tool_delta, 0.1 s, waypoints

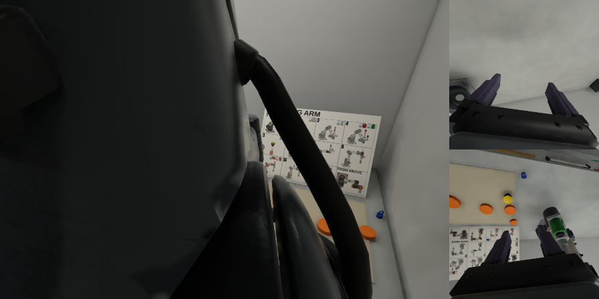R 14 355 482, 4 85 53, -100 -2 10, 57. L -444 376 776, -6 91 41, -81 -28 51, 94. Base. Camera 585, -2 51 86, 100 5 0

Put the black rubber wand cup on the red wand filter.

R509488528500501499500 L500499500500500501500 B500500500
